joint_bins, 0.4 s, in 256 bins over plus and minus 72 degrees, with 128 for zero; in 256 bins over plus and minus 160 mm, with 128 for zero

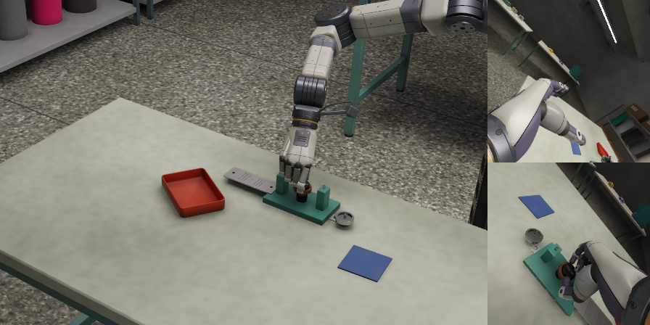R joints -42 63 34 106 67 -47 1, 407 -536 51, 0 0 -100, 100 -1 0, 18, tips 17 24 106, 17 70 108, 6 43 75, -10 40 66, -21 39 60. L joints 31 17 -9 89 93 -53 30, 634 83 284, -8 -100 0, -99 8 -7, 96, tips 15 12 123, 21 -106 124, 4 -106 125, -13 -107 122, -28 -104 102. Torso joints 722. Base. Camera 1983 -362 1082, -84 -17 -52, -22 97 4

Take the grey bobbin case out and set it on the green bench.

129 128 127 127 128 128 127 30 128 132 128 128 124 128 128 128 128 128 128 128 128 128 128 128 128 128 128 128 128 128 255 128 128 128 128 128 128 128 128 128 128 128 128 128 128 128 129 128 128 128
